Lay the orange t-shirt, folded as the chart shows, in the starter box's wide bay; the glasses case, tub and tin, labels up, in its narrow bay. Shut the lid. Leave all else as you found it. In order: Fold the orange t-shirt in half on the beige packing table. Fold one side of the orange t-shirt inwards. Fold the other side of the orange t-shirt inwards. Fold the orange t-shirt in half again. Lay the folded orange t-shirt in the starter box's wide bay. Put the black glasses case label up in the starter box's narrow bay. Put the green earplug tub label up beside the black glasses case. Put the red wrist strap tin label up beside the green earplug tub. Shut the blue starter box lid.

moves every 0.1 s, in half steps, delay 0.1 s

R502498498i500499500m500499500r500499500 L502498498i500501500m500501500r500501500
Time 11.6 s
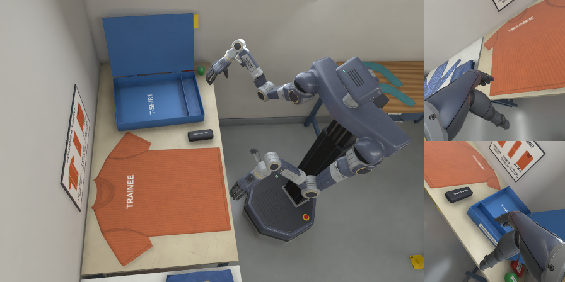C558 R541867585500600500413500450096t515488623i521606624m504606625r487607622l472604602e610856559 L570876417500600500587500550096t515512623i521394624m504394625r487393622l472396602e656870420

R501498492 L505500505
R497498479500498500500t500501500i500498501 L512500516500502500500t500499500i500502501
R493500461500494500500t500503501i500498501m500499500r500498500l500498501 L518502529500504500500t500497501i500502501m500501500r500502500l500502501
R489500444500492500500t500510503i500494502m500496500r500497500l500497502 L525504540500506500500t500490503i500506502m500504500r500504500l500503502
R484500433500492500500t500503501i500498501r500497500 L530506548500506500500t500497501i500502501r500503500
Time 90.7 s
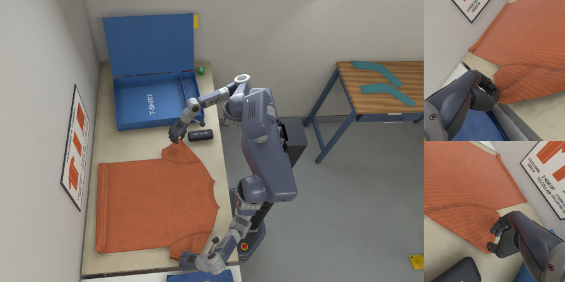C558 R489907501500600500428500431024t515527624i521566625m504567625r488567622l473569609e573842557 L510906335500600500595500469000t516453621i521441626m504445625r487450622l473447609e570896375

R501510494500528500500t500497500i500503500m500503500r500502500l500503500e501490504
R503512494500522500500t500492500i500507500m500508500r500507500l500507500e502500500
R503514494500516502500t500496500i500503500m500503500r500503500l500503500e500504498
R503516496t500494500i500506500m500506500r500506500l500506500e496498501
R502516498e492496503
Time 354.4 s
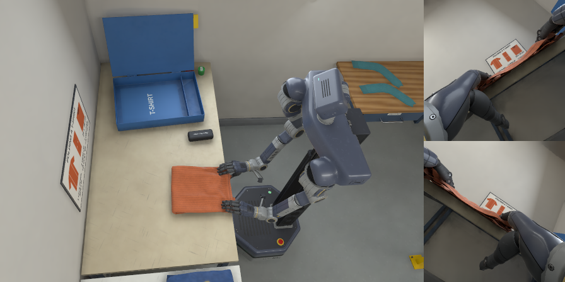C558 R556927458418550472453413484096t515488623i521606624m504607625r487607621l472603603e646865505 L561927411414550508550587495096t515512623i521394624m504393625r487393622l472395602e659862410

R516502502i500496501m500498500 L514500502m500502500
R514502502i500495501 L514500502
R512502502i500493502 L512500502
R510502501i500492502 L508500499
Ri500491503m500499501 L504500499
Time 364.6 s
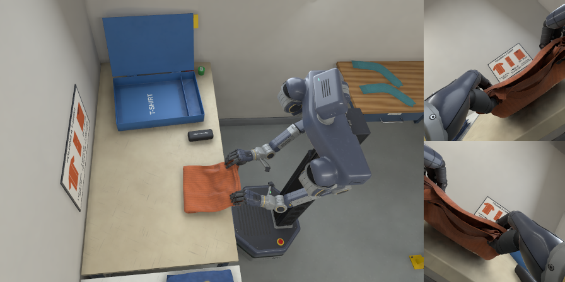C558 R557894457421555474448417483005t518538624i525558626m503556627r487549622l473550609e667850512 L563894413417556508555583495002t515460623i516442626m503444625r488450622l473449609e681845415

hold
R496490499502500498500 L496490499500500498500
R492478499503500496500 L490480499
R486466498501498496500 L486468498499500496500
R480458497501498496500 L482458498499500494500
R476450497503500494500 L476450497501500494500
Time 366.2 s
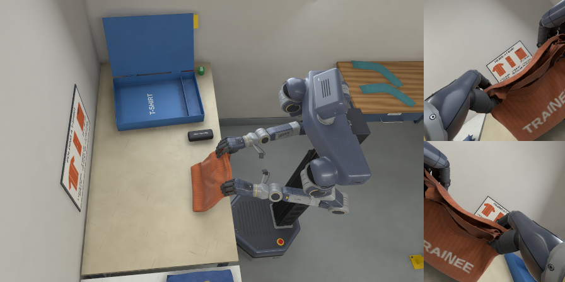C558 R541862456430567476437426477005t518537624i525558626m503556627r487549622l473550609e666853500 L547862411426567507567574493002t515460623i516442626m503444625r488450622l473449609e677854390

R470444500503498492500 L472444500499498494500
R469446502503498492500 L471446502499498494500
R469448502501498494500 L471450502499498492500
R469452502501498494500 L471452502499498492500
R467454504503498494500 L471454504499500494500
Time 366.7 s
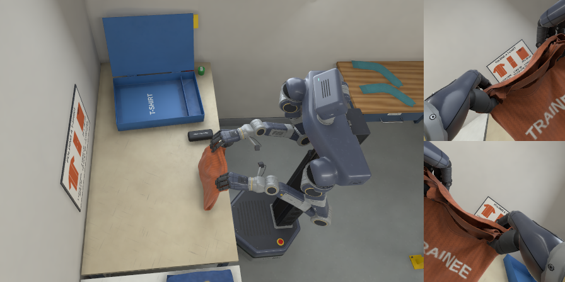C558 R533848455435572476432431475005t519537624i525558626m504556627r487549622l473550609e651863491 L539848411431572506572569494002t515460623i516442626m503444625r488451622l473449609e659864383

R467458506503498494500 L469456506499500494500
R467458508503496494500 L469458508499498496500
R464460511503496496500 L468460512501498496500
R464462513503496496500 L468462514501498496500
R463462517503496496500 L467462518499496496500
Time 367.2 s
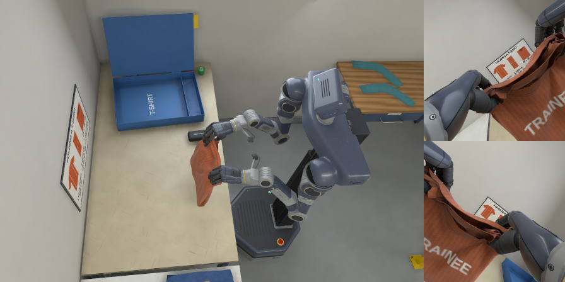C558 R523837457440576476430435471005t519537624i525557626m504556627r487549622l473550609e622870498 L530837413435576505576565494002t516460623i516442626m503444625r488451622l473449609e635870390

R461460521501496496500e400486543 L465462522499496496500
R458464525501496496500 L464464526501498494500
R458466527503496496500 L464464528501498494500e422480542
R458466529503496494500 L464466530499498496500e430476541
R458468531503496496500 L464470532499498496500
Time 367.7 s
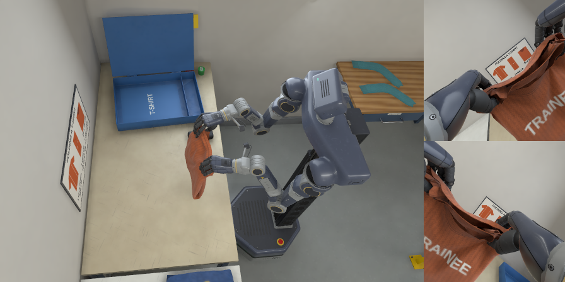C558 R512828463444579475428439467005t519537624i525557626m504556626r487549622l473550609e597866508 L520827419439579504579561496002t516460623i516442626m503445625r488451622l473449609e611868400

R458472529501496496500 L464472530501498496500
R462476527501498496500 L466474528500498498500
R471480522502498498500 L475482523500498498500
R480486516 L484488514500498498500
L495492505
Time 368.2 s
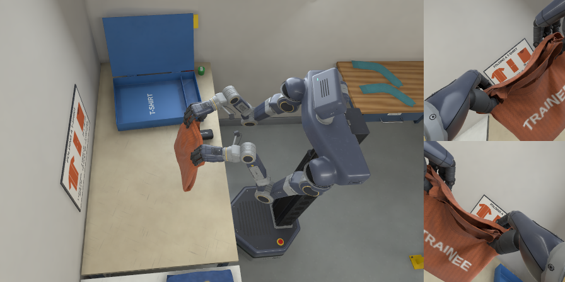C558 R500821470448582475427442464005t519537624i525557626m504556626r487549622l473550609e583859515 L510821427442582502582558497002t516460623i516442626m503445625r488451622l473449609e597861408

R500496500500500500500
L502498498
hold
hold
hold
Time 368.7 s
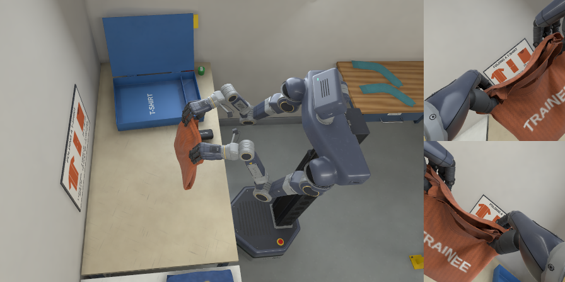C558 R499820471448582475427442464005t519537624i525557626m504556626r487549622l473550609e581858516 L508820428443582502582557497002t516460623i516442626m503445625r488451622l473449609e596860409

R506498499 L504500497
R506496497 L506498497
hold
L504498499
R504498499
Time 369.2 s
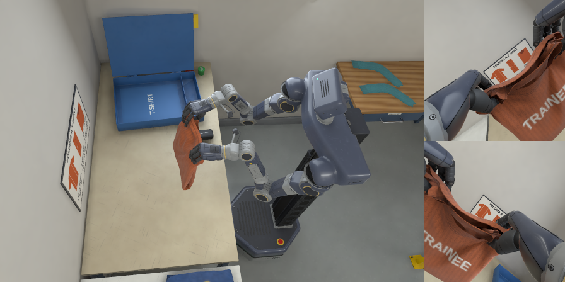C558 R499820471448582475427442464005t519537624i525557626m504556626r487549622l473550609e581858516 L509820427443582502582558497002t516460623i516442626m503445625r488451622l473449609e596860409

hold
hold
hold
hold
hold
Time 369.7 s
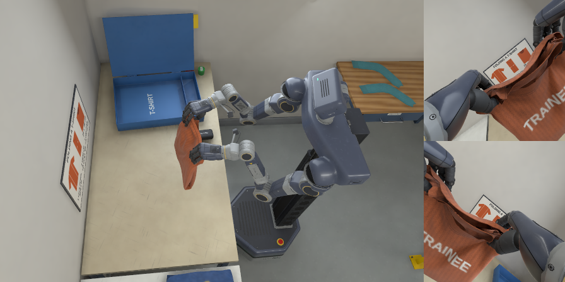C558 R499820471448582475427442464005t519537624i525557626m504556626r487549622l473550609e581858516 L509820428443582502582558497002t516460623i516442626m503445625r488451622l473449609e596860409

hold
hold
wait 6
B500499500
B500494500
B500487500
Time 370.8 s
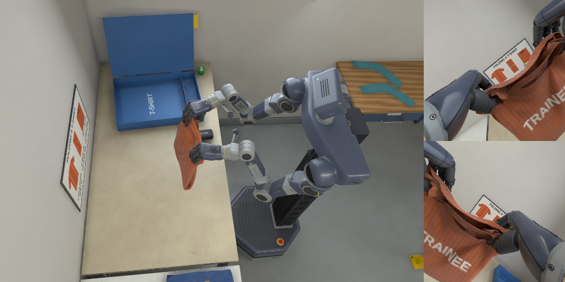C558 R499820471448582475427442464005t519537624i525557626m504556626r487549622l473550609e581858516 L509820428443582502582558497002t516460623i516442626m503445625r488451622l473449609e596860409

B500480500
B499473500
B499467500
B500461500
B500455500
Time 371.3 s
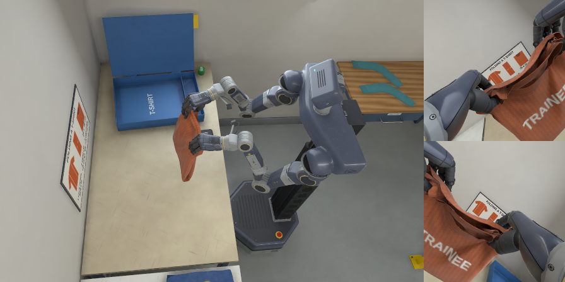C558 R498820485448582475427442464005t519537624i525557626m504556626r487549622l473550609e580858528 L508820441442582502582558497002t516460623i516442626m503445625r488451622l473449609e595860420

B499450501
B499446501
B499442500
B499439500
B499437500
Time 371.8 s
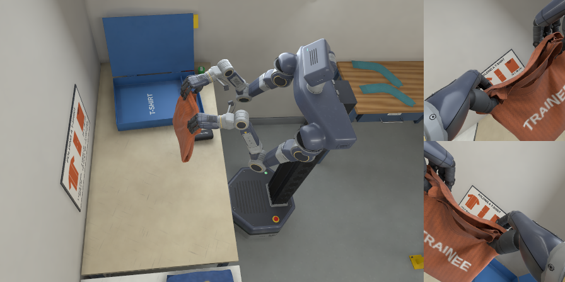C558 R495820514448582475427442464005t519537624i525557626m504556626r487549622l473550609e577858556 L505820470443582502582558497002t516460623i516442626m503445625r488451622l473449609e592860448

B500435500
B500434500
B499434501
B499435500
R504498499 B499436500
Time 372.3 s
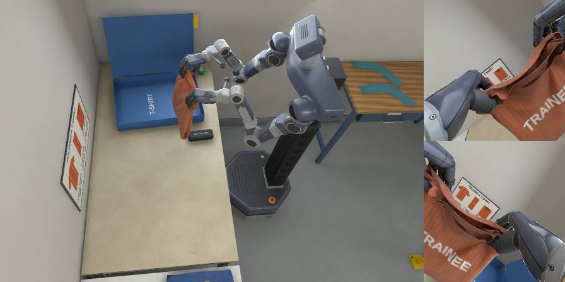C558 R491820549448582475427442464005t519537624i525557626m504556626r487549622l473550609e574858591 L501820506443582502582557498002t516460623i516442626m503445625r488451622l473449609e588860483

B499438500
B499442501
B500446500
B500450500
B499454500
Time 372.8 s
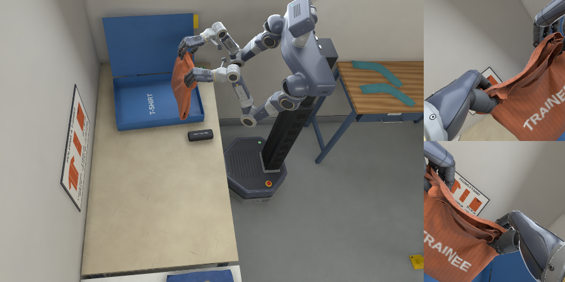C558 R488820581448582475427442464005t519537624i525557626m504556626r487549622l473550609e570858623 L498820538442582502582558497002t516460623i516442626m503445625r488451622l473449609e585860516

B499460500
B500466500
B500473500
B499480501
B500487500
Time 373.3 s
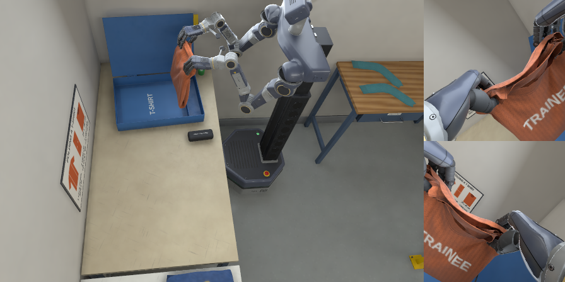C558 R486820600448582474427442464005t519537624i525557626m504556626r487549622l473550609e568858644 L496820557443582501582557497002t516460623i516442626m503445625r488451622l473449609e583860536

B500493500
hold
hold
hold
hold
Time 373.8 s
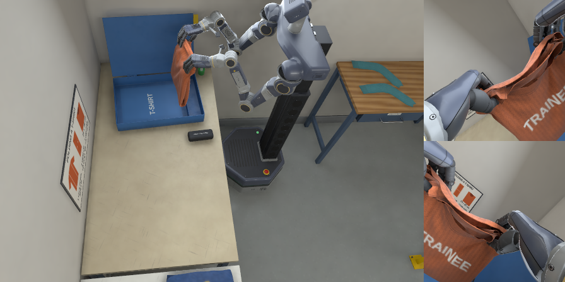C558 R486820602448582475427442464005t519537624i525557626m504556626r487549622l473550609e568858647 L495820558443582502582558498002t516460623i516442626m503445625r488451622l473449609e583860540

hold
hold
hold
hold
hold
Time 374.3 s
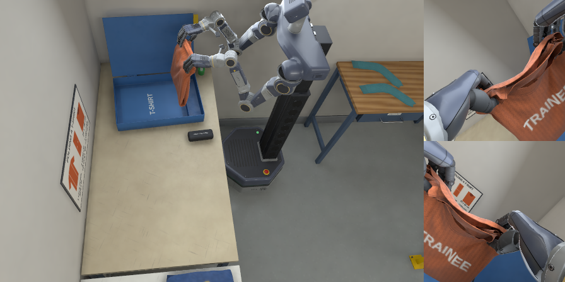C558 R486820602448582475427442464005t519537624i525557626m504556626r487549622l473550609e568858648 L495820559443582502582558498002t516460623i516442626m503445625r488451622l473449609e582860540

hold
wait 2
R504504499 L502506498
R504512499 L502512498
R504520499 L502520498500502498500
R506528499500502498500 L502528498
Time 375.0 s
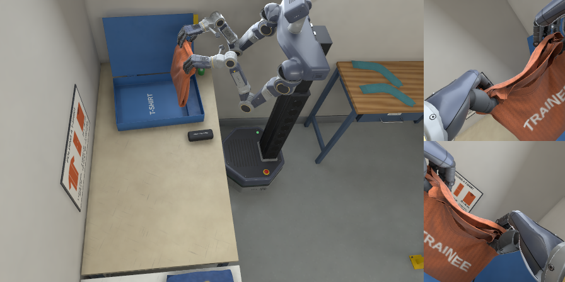C558 R486822602448582475427442464005t519537624i525557626m504556626r487549622l473550609e569859647 L495822559443582502582557498002t516460623i516442626m503445625r488451622l473449609e584861539

R506532499 L502534498
R504534501502502498500 L504536501500502498500
R504536501 L502536500
R504538501500500498500 L500536498500502498500
R502540498500500498500 L502538498
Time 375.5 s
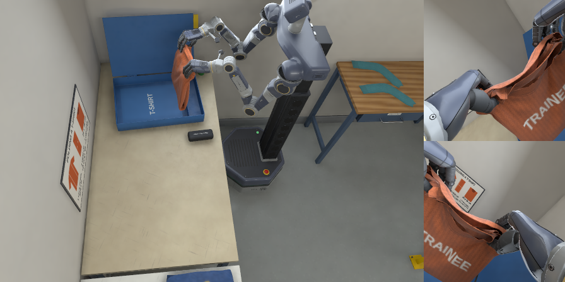C558 R487831603449583476425444464005t519537624i525557626m504556626r487549622l473550609e577863644 L495831559444583503583556496002t516460623i516442626m503445625r488451622l473449609e590864536

R500538498502500498500 L502538498500500498500
R500538500503500496500 L500538500500502498500
R502538500 L498538500500502498500
R500534498500500498500 L498536498
R498530498502500498500 L498532498499500496500
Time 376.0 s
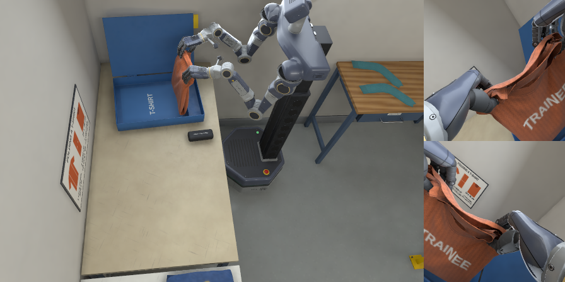C558 R486842603451584477424446464005t519537624i525557626m504556626r487549622l473550609e584866641 L495842559446584504584554495002t516460623i516442626m503445625r488451622l473449609e596867533

R492526497503500496500 L490526497499502494500
R482522496503500494500 L482522496501502494500
R472518494503500494500 L473518492501500494500
R467518494503500494500 L467516494499500494500
R465518493503498494500 L465518493499500494500
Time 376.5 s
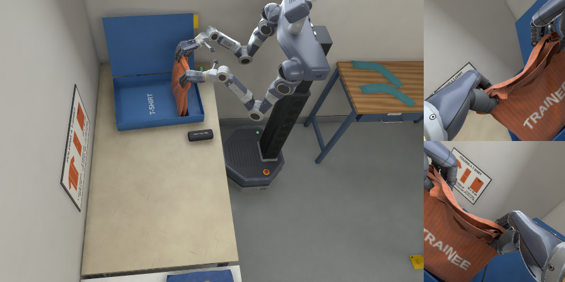C558 R482849602455587478422450463005t519537624i525557626m504556626r487549622l473550609e583866641 L491849558450587504587550494002t516460623i516442626m503445625r488451622l473449609e596867533

R467518494503498494500 L467518494499502494500
R471518492503500496500 L471518492
R473518492503500496500 L473518492500500498500
R473518492503500496500 L473520492501500496500
R472518494 L471518494501500496500
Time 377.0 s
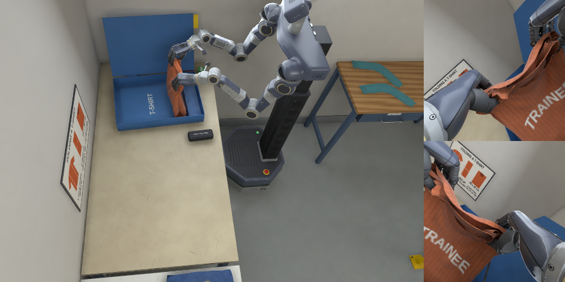C558 R473855600460589480420455461005t519537624i525557626m504555626r487549622l473550609e576863642 L481855556455589503589545493002t516460623i516442626m503445625r488451622l473449609e590865533

R471520494502500498500 L471520494501500496500
R471520494503500496500 L472520494
R473520492503500496500 L473520492498500498500
R474520495501500496500 L473520492499500496500
R472520494501498496500 L472520494501500496500
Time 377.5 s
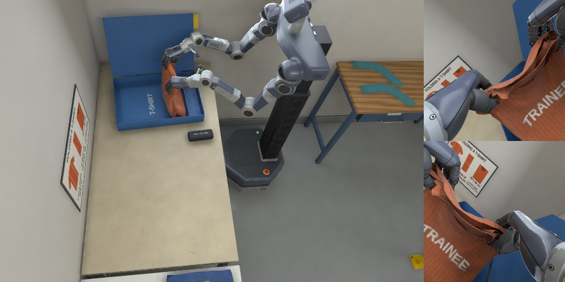C558 R464861599463591482418459460005t519537624i525557626m504555626r487549622l473550609e570860643 L473861555458591503591542493002t516460623i516442626m503445625r488451622l473449609e585862534

R472520494503498496500 L474522495501500496500
R472520494e475484505 L472522494501500496500
R474520495502500498500 L472520494501500496500
R474520495503500496500 L474520495499500496500
R473522492503500496500 L475520493
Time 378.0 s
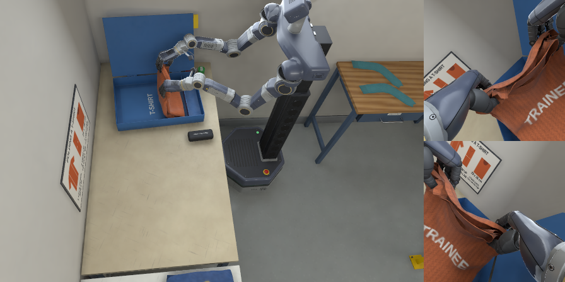C558 R456868598466593483417462459005t519537624i525557626m504555626r487549622l473550609e564856643 L465868554463593503592538492002t517460623i516442626m503445625r488451622l473449609e579859534

R472522494503500496500 L473522492500502498500
R474520495503500496500 L472522494501502496500
R474522495 L474522495499500496500
R474522495502500498500 L474522495499500496500
R476520495503500496500 L476522495501500496500
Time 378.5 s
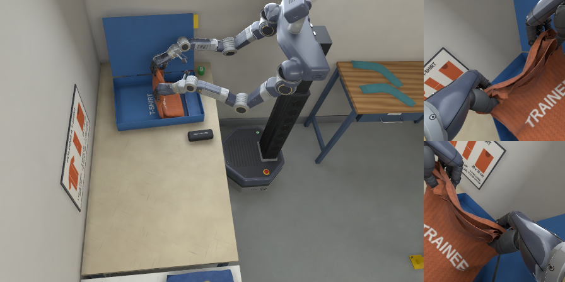C558 R448874596470594485416466458005t519537624i525557626m504555626r487549622l473550609e557852641 L457874552466594503594534491002t517460623i516442626m503445625r488451621l473449609e573855534

R478518495 L480518495
R484514496500500498500 L484514496500500498500
R492508497 L490510497
R498502498502500500500 L496502497
hold
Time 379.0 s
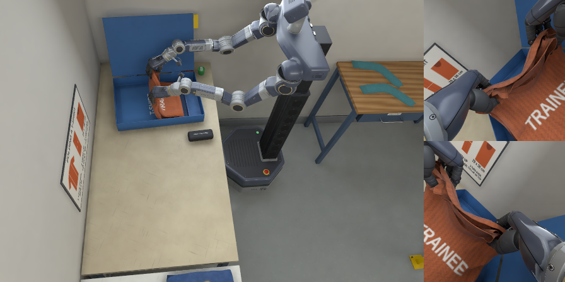C558 R443879595472595486415469457005t519537624i525557626m504555626r487549622l473550609e552848639 L451879551469595503595531491002t517460623i516442626m503445625r488451621l473449609e568851534

hold
hold
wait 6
L504498499
R504498499 L506498499 B501500500
R508498499 L508498499 B503501500
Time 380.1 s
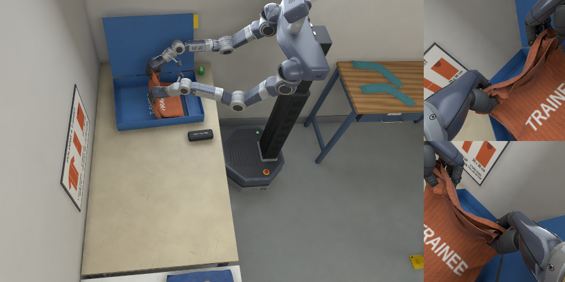C558 R443879595472595486415469457005t519537624i525557626m504555626r487549622l473550609e552848639 L451879551469595503595531491002t517460623i516442626m503445625r488452621l473449609e568852534

R510498499 L510498501 B504501499
R510500499 L510500499 B505501499
R512498500 L512500500 B505501499
R514498500500498500500 L514498500 B506501499
R516496498 L518498500500498500500 B507501498
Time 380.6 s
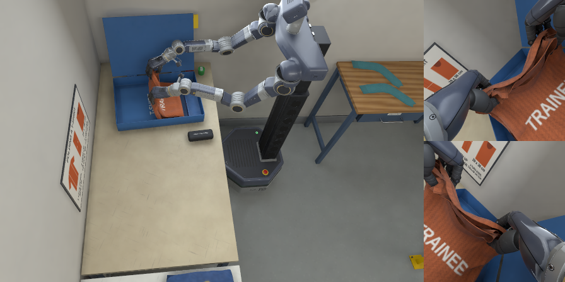C558 R443880595472595486415469458005t519537624i525557626m504555626r487549622l473550609e552849639 L451879551469595503595531491002t517460623i516442626m503445625r488452621l473449609e568853533

R518498500 L518498500 B508501498
R518498500 L518498500 B509501498
R520498501 L522498499 B510502499
R522498499500498498500 L524498499 B510502498
R524498499 L524500499 B511502498
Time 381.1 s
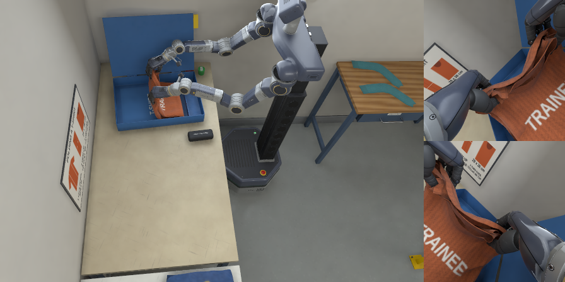C558 R443879595472595486415469457005t519537624i525557626m504555626r487549622l473550609e551852639 L451879551469595503595531491002t517460623i516442626m503445625r488452621l473449609e567856532

R526498499 L526498501500498500500 B512502498
R526500501 L528498502 B513502498
R526498499500498500500 L528498500 B513502497
R526498499 L528500500 B514502497
R528498500 L530498500 B514502497
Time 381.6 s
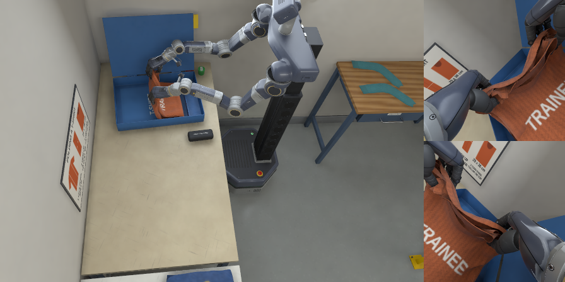C558 R443879595472595486415469457005t519537624i525557626m504555626r487549622l473550609e550856639 L451879551469595503595531491002t517460623i516442626m503445625r488452621l473449609e566860531

R530498500 L532498500500498500500 B515503497
R532498500500498500500 L532498502 B515503497
R532498500 L532498500 B516503497
R532500500 L534500500500498498500 B516503497
R532498500500498500500 L534498500 B516503497
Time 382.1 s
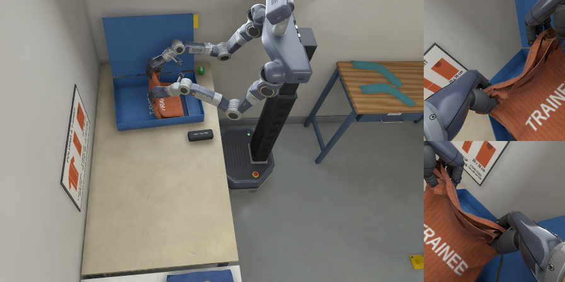C558 R443879595472595486415469457005t519537624i525557626m504555626r487549622l473550609e550860638 L451879551469595503595531491002t517460623i516442626m503445625r488452621l473449609e564863528

R532498500 L534500500 B516502497
R534498500 L536500501 B517502497
R534498500500498498500 L536498501500498500500 B517503497
R532500500 L536498501 B517503497
R532500500500498500500e524508503 L536500501 B517503497
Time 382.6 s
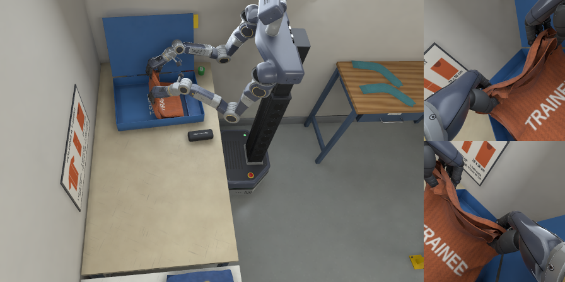C558 R443879595472595486415469457005t519537624i525557626m504555626r487549622l473550609e549864635 L451879551469595503595531491001t517460623i516442626m503445625r488452621l473449609e562866525

R534498500 L534498500 B517503497
R534498502 L534498500500498500500 B517503497
R534498498500498498500 L536500501 B517503497
R532498500 L536500501 B517503497
R532498500500498500500 L534498500500498500500 B516503496
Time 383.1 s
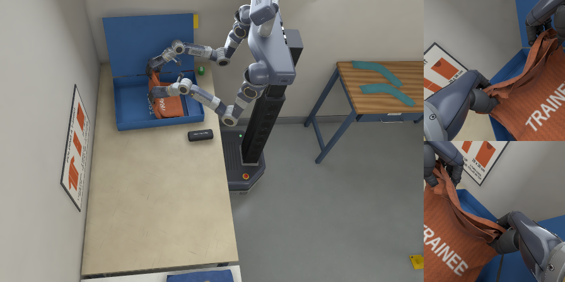C558 R443879595473595486415469457005t519537624i525557626m504555626r487549622l473550609e548866632 L451879551469595503595531491001t517460623i516442626m503445625r488452621l473449609e559868521

R532500500 L532498500 B516503496
R532498500 L534498502 B516502497
R530498500502498500500 L532500500 B515502498
R528498502 L530500500498498500500 B514503497
R530500502500498500500 L530498502 B514503497
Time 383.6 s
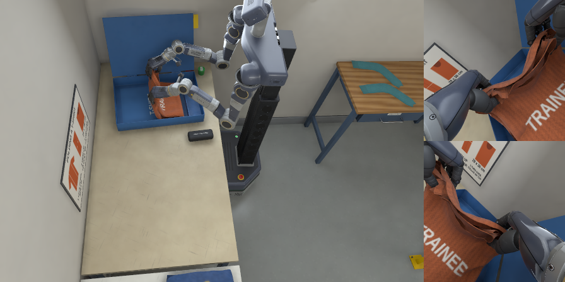C558 R442879595472595486415469457005t519537624i525557626m504555626r487549622l473550609e548869628 L451879551469595503595531491001t517460623i516442626m503445625r488452621l473449609e557870517

R528498500 L530498500 B514502497
R526498499 L528500500 B513502498
R524500501 L526500501 B513502498
R524498501500498498500 L526498501500498500500 B512502498
R522498501 L524498501 B511502498
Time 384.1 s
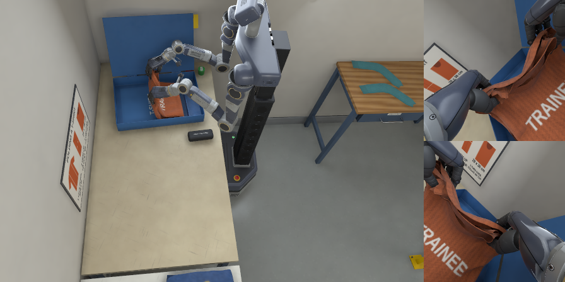C558 R442879595472595486415469458005t519537624i525557626m504555626r487549622l473550609e548870623 L451879551469595503595531491001t517460623i516442626m503445625r488452621l473449609e555870513

R522498501 L522498501 B510502498
R520498499 L522500499 B510502498
R518498498 L520500501 B509501498
R516500500 L516498500 B508501498
R514500502500498500500 L516498500500498500500 B507501499
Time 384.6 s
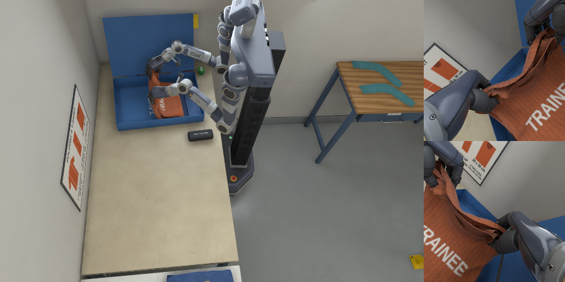C558 R442879595473595486415469457005t519537624i525557626m504555626r487549622l473550609e547870619 L451879551469595503595531491001t517460623i516442626m503445625r488452621l473449609e552870509

R514498502 L514498500 B506501499
R512498500 L512498500 B505501499
R510498499 L512500502 B504501499
R508498499 L510500501 B504501499
R506498501
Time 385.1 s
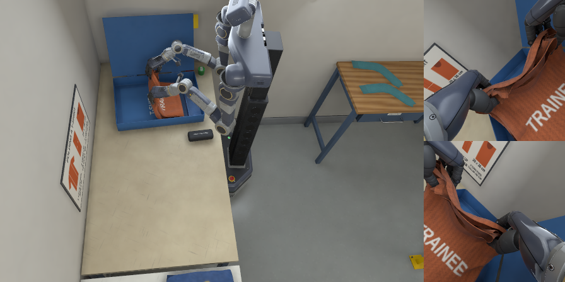C558 R442879595473595486415469457005t519537624i525557626m504555626r487549622l473550609e547870616 L451879551469595502595531491001t517460623i516442626m503445625r488452621l473449609e551870507

R504500501 L504498499 B501500500
hold
hold
hold
hold
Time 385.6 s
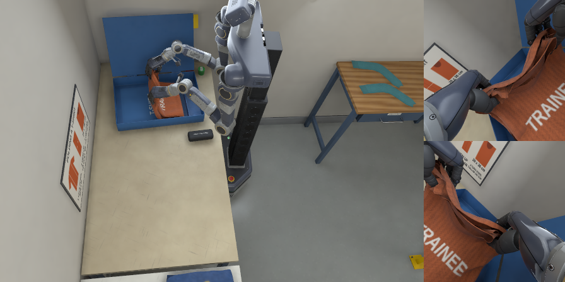C558 R442879595473595486415469457005t519537624i525557626m504555626r487549622l473550609e547870616 L451879551469595502595531491001t517460623i516442626m503445625r488452621l473449609e551870507

hold
R498502498502500498500 L498502500500500498500
R494506497503500496500 L494506499499500496500
R488510496503498492500 L488512496499500492500
R484514496505498491500 L482516496499502490500
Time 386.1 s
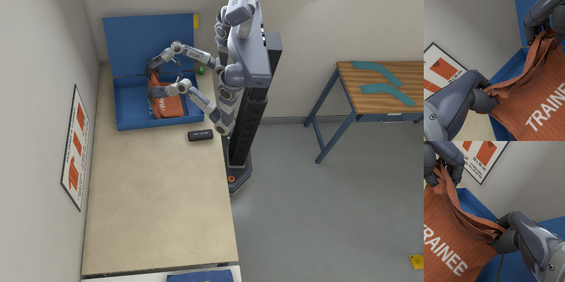C558 R441880595474596487415471457005t519537624i525557626m504555626r487549622l473550609e546870617 L450880551471596502595529491001t517460623i516442626m503445625r488452621l473449609e550870508

R480516495505498491500 L478516495499502490500
R478518495505498491500 L478518495498502488500
R479518493508498489500 L478518495498502488500
R479518493508500489500 L478518495498500488500
R478516495508500489500 L478518495498500488500
